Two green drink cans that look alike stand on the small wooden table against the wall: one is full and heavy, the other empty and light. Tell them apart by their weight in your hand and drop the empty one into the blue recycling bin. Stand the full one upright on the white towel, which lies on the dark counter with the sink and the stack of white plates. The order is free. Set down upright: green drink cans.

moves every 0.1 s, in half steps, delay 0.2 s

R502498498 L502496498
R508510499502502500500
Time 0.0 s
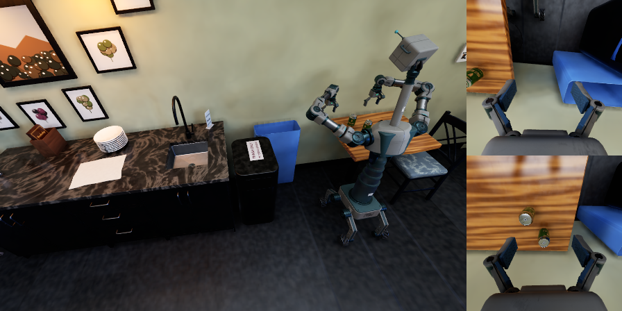C542 R777748657500600501401500486096e851709631 L687756652499600501401500486096e635716593

R518530500508502501500
R529552503512504503500 L502498498
R537568504514506502500
R541576505516506500500e545536491
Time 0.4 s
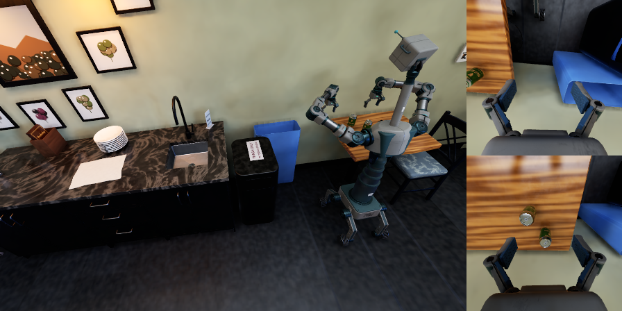C542 R779753658500600505401500487096e854710631 L687756652500600500401500486096e635716593

R541578505516506500500e543536489
R541576505516506502500e543538487
R539576505518506502500
R535578508518508502500
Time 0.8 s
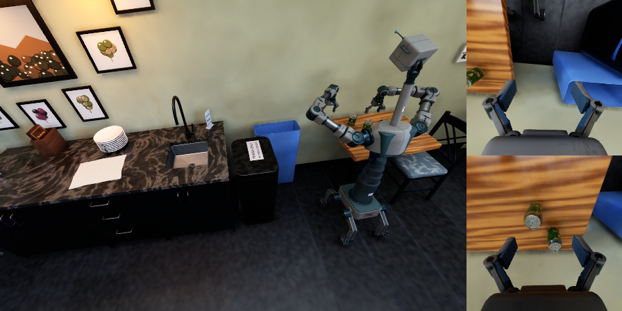C542 R789772660499598518400501493096e866720628 L687756652500600500401500486096e635716593

R531580510516508502500
R524570511514506502500
R513554510512504501500
R507536507510502501500e498516504
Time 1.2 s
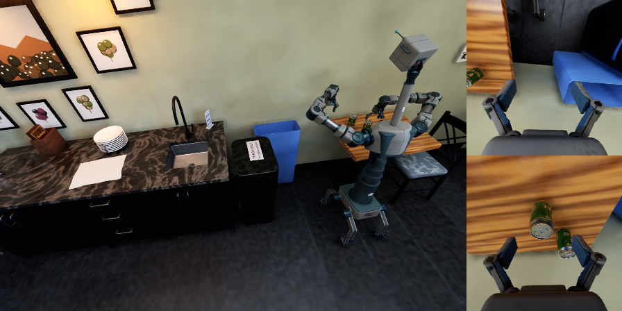C542 R795788662499596529400500498096e872727626 L687756652500600500401500486096e635716593

R502518504
R500504502502500500500
R500500500
hold
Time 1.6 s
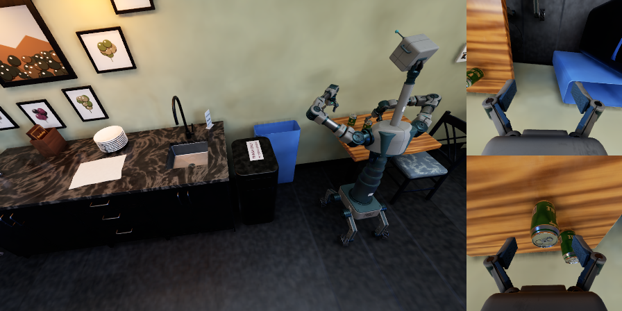C542 R796796664500594534400500499096e873732626 L687756652499600500401500486096e635716593

hold
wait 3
R502494496
hold
hold
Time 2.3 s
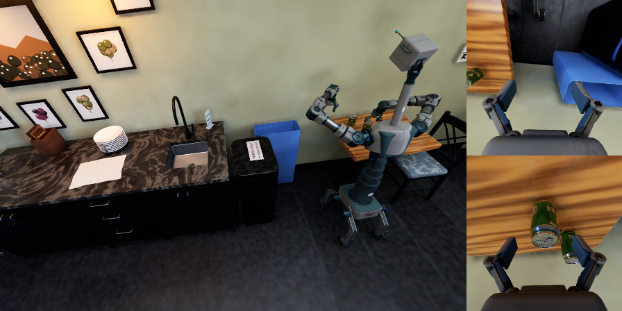C542 R796796664500594534400500499096e873732626 L687756652500600500401500486096e635716593

hold
R499524510
R499550522
R499560526
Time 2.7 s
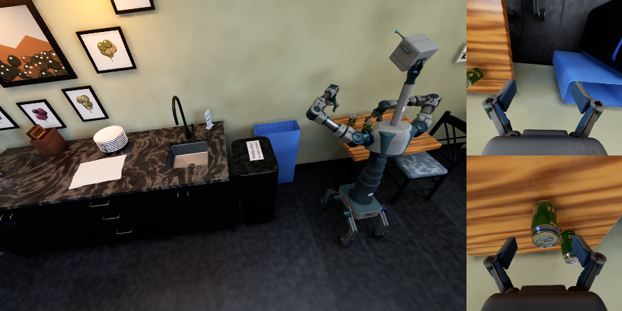C542 R796796664500594534400500499096e873733627 L687756652500600500401500486096e635716593

R499556524
R500542518
R501524510
R500510504
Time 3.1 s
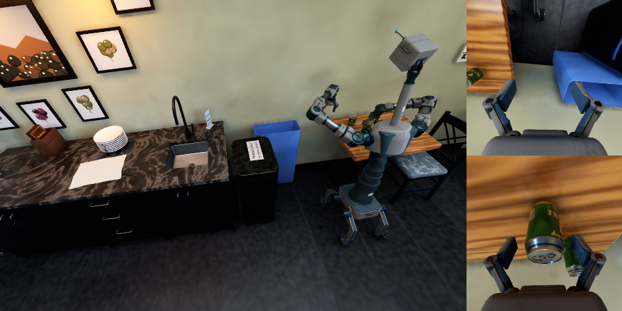C542 R796808670500594534400500499096e871737630 L687756652499600500401500486096e635716593

hold
hold
R500496498500500500464
Re496492502
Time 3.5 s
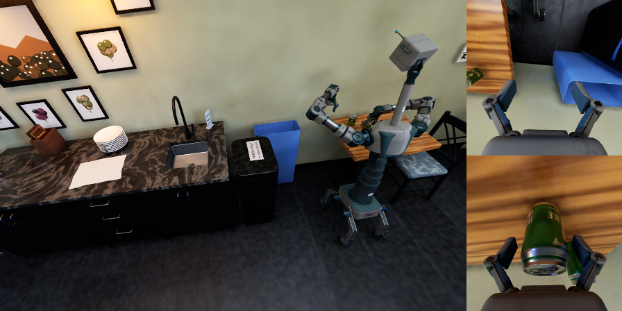C542 R796811671500594534400500499096e870739631 L687756652499600500401500486096e635716593

hold
hold
hold
hold
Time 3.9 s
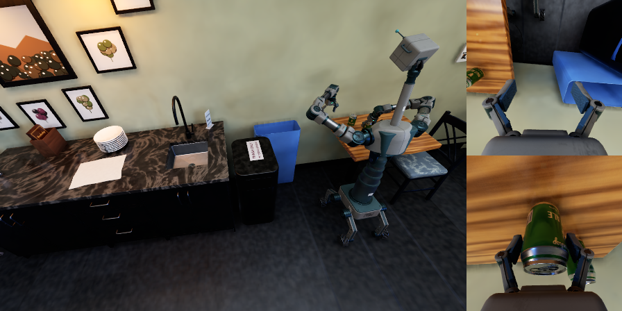C542 R796811671500594534400500499065e870738631 L687756652499600500401500486096e635715593

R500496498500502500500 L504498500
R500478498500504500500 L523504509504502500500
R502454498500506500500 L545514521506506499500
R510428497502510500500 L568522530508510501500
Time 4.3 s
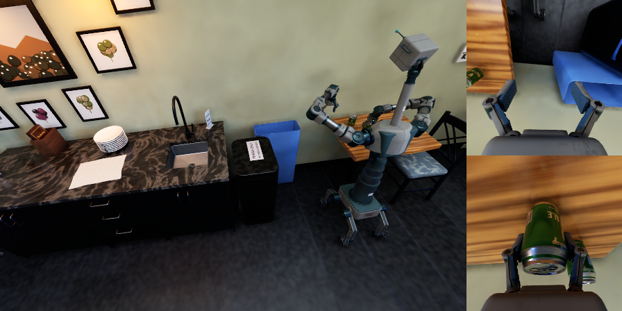C542 R796810671500594534400500501065e870738631 L689757653500600501401500487096e635715594

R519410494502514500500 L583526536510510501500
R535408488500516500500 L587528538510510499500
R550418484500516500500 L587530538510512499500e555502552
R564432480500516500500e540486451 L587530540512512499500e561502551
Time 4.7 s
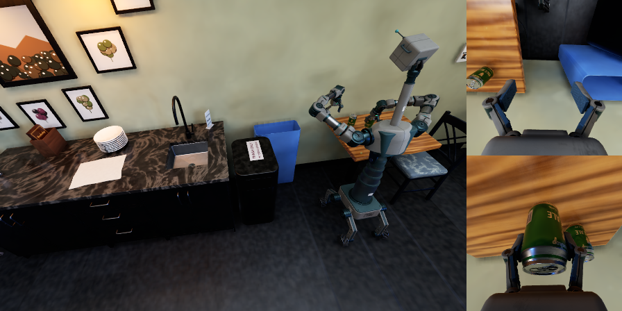C542 R799795671503594535400500509065e872733628 L703762660499600506400500493096e642715602

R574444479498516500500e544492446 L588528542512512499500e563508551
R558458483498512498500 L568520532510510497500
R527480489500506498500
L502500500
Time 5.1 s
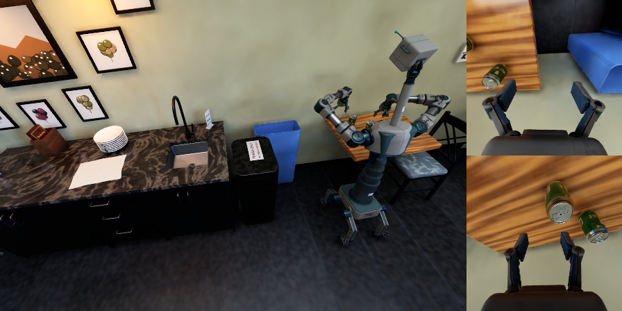C542 R813781667506594534402499520060e881730616 L722769669501599513400501502096e655715613

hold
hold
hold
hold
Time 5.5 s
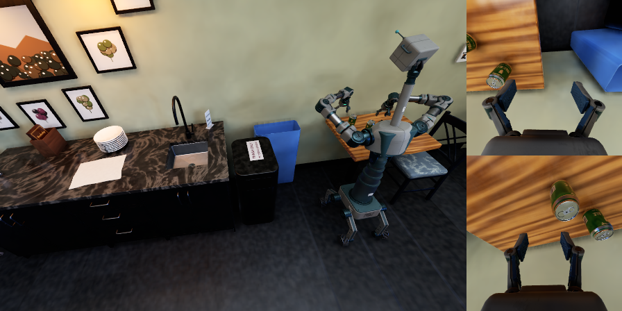C542 R814780666507594534402500521060e883730614 L724770670502599515400502503096e657716615

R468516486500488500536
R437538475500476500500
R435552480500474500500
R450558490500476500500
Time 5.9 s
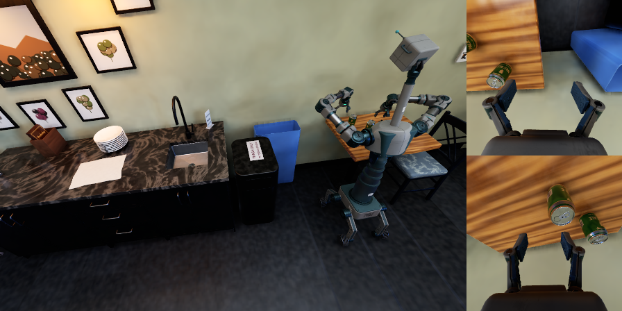C542 R808785664504594534401500513074e880730618 L724769670502599515400502503096e657716615

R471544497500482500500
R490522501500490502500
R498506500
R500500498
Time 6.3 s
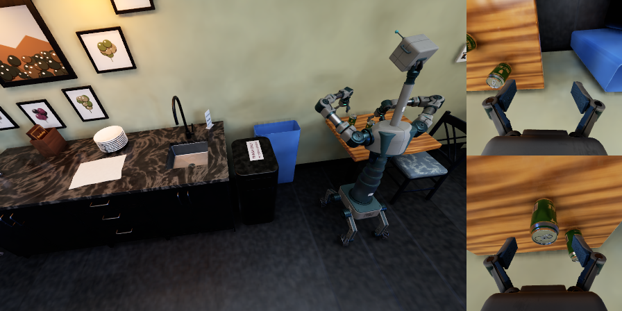C542 R801794663501594534400501500096e877733623 L724770670502599515400502503096e657716615

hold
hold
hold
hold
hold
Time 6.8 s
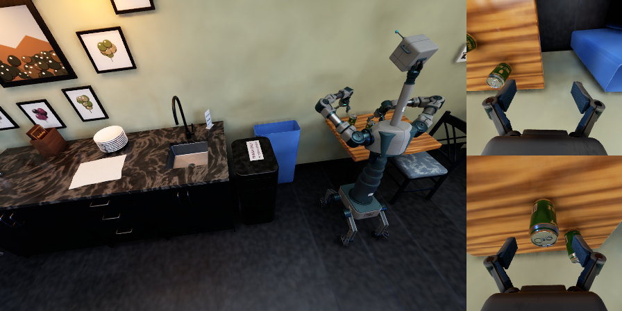C542 R801795663499594534400500500096e878734622 L724769670502599515400502503096e657716615

R498496496
hold
R498496498
R498496498
hold
R498510502e491500507
R499538512e488510514
R500554520
R501558522500500498500
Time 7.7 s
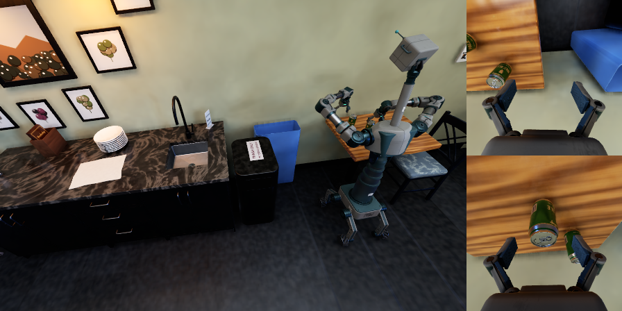C542 R801796663500594534400500500096e877733623 L724769670502599515400502503096e657716615

R500550516
R499534510
R498516504
R498504500
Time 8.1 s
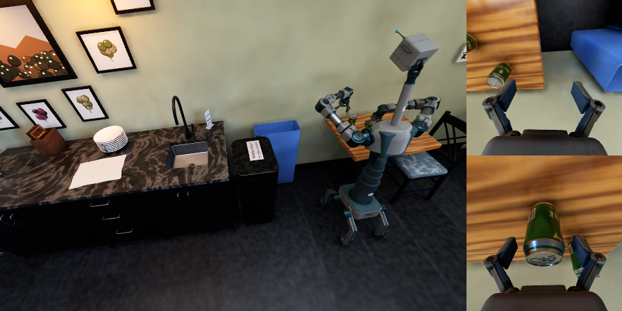C542 R801810669501594534400501500096e875739627 L724770670502599515400502503096e657716615

hold
hold
R500496498500500500464
hold
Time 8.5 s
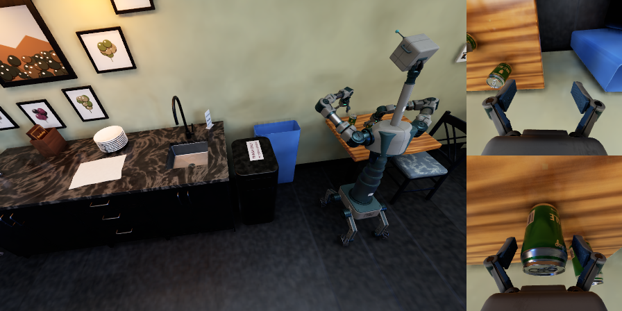C542 R801811669500594534400501500096e874740627 L724769670502599515400502503096e657716615

hold
hold
hold
hold
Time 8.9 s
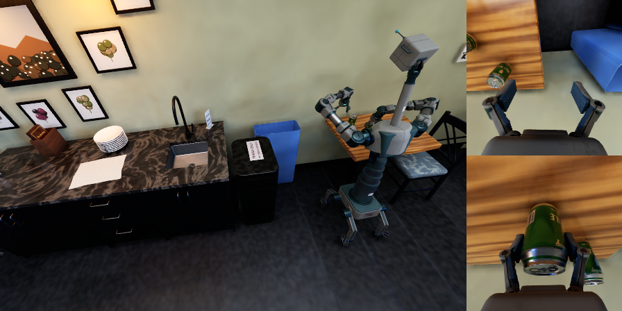C542 R801811669500594534400501500066e875740627 L724769670502599515400502503096e657716615

R498486498 L510502503502502500500
R498464498500504500500 L532510514504504500500
R504434498500510500500 L555518526506508499500
R513408494500516500500e504462485 L575526535510510499500
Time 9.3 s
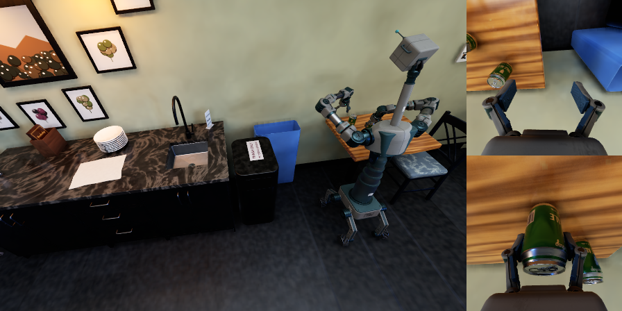C542 R801810669501594534400501500066e875739627 L726770671502599515400502504096e658716616

R529400490500518500500e517460472 L585530540512510499500
R548406484500518500500 L588530542512512501500
R562416480502518500500 L588530542512512499500e581522535
R574424477502520498500 L589532540512512499500e584524530
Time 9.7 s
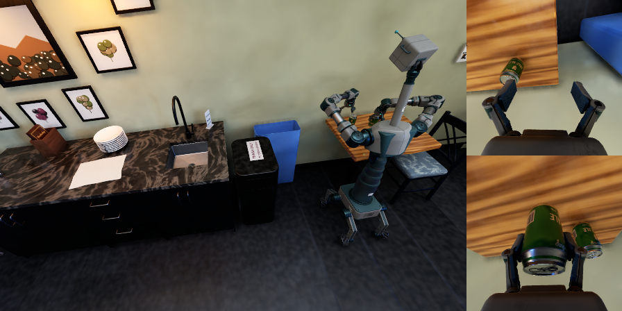C542 R806792668504594533401500511066e877733622 L743777680504598521401502512096e671719624

R580430476500520498500 L586534542512512499500e586528526
R580434476500518498500 L580542543512512499500
R578434477500518498500 L561546539512510499500
R578434475500520498500 L540546529510508497500
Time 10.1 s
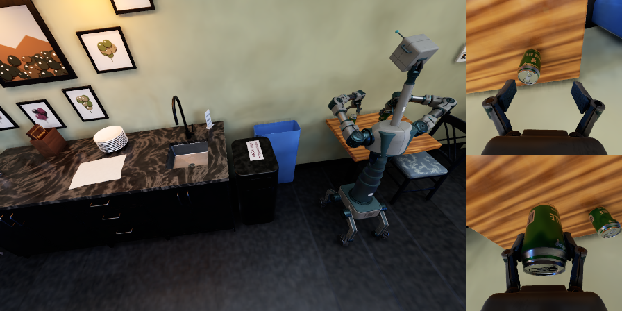C542 R825775663509594533404500527066e889733606 L765786691507596528402500522096e694726631

R568440478500518498500 L518534518508506497500
R552452482500512498500 L505520507506504499500
R533466488500508498500 L498508502
hold
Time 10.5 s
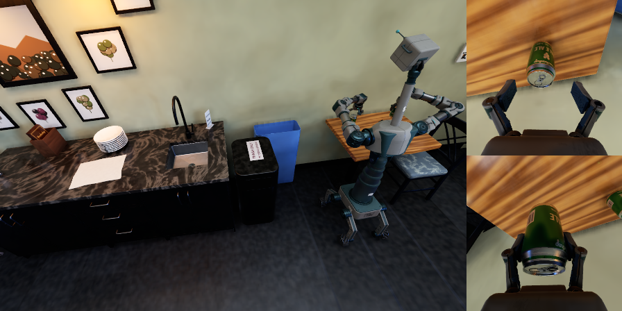C542 R840763658513594532407500538066e894736596 L771794695509594532404500526096e700732633

R500492498 L496498498
hold
hold
hold
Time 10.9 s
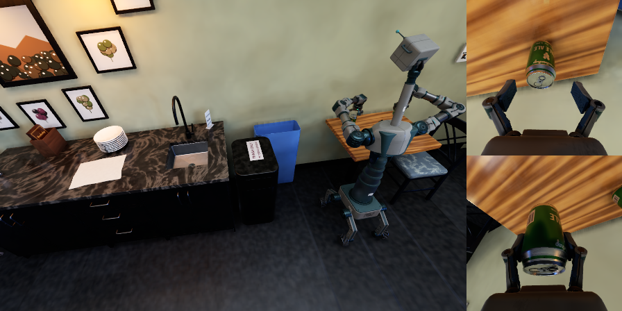C542 R842762658514594531408501539066e895736596 L771795696509594533404500526096e699733633

hold
L497494494
L495492495
hold
L498496496
hold
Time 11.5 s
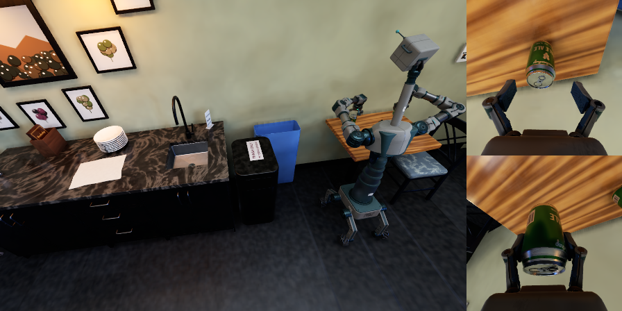C542 R842762658514594531408501539066e895736596 L771795695509594533404500526096e699732633

hold
L504514498
L512542499
L513560507
L510560515e527542503
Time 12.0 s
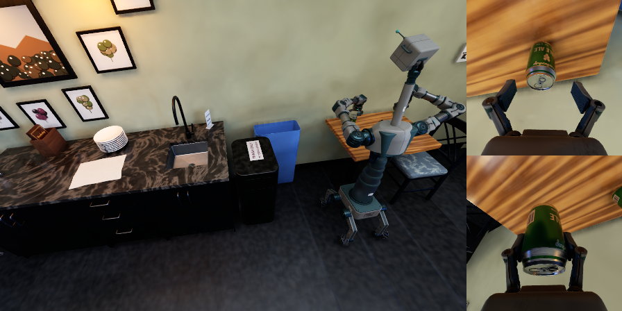C542 R842762658514594531408501539066e895736596 L772799695509594532404500526096e701735634

R498494496 L504548514502500498500e523534503
L501532510
L498516504
hold
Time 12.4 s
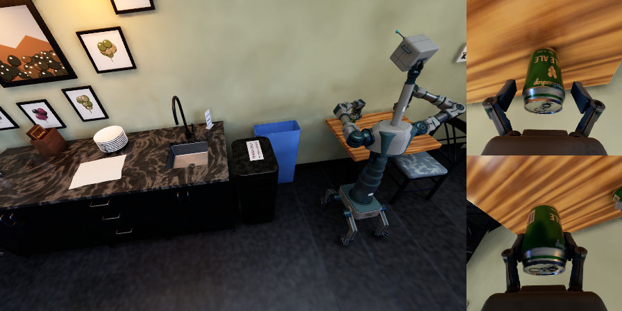C542 R842762658514594531408501539066e895737596 L774811699509594533404501526096e705742634

hold
L498496496502500500464
hold
hold
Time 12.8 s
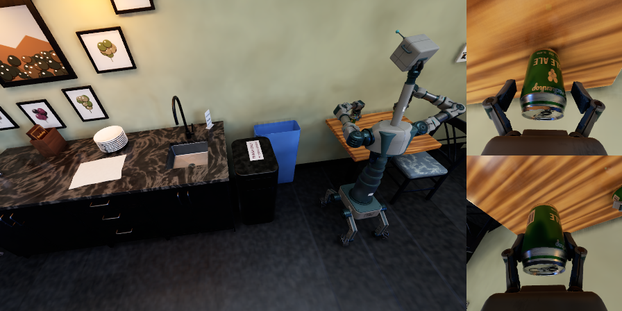C542 R842762658514594531408501539066e895737596 L774812699510594533404501526096e705743635

hold
hold
L498496498
hold
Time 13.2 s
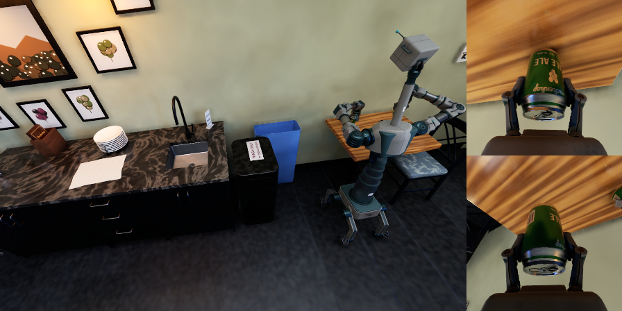C542 R842762658514594531408501539066e895737596 L774812699510594534404500526064e704743635

L500484496
L500462496
L493438489
L487420477e485458496
